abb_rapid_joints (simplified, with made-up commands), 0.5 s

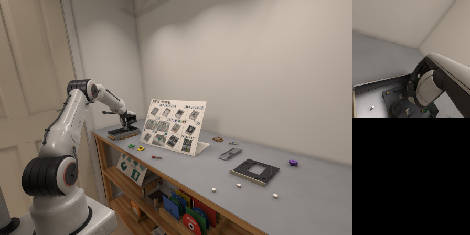R joints -32 43 71 -16 19 11, 775 467 26, 19 13 -97, 87 44 23, 0, tips 24 51 155, 26 79 157, 9 62 95, -14 59 85, -30 58 76. Torso joints 355. Base. Camera -138 -609 419, 81 54 -23, 54 -84 -7
MoveAbsJ [-32.5,42.7,70.9,-15.9,18.7,10.9], v10, fine, tool0;
g_MoveTo 0.0;
Set_thumb [24.2,51.2,154.8];
Set_index [25.9,79.1,157.2];
Set_middle [9.0,62.2,94.7];
Set_ring [-13.6,58.7,84.6];
Set_little [-30.4,57.6,76.5];
Set_torso [355.0];
Set_base [0.0,0.0,0.0];

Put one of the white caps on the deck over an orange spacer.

MoveAbsJ [-32.5,43.1,71.0,-16.1,18.1,11.3], v10, fine, tool0;
g_MoveTo 0.4;
Set_thumb [25.0,54.7,152.9];
Set_index [26.6,76.3,154.9];
Set_middle [8.9,62.2,95.0];
Set_ring [-13.8,58.9,84.4];
Set_little [-29.9,57.5,76.4];
Set_base [0.1,0.1,0.0];
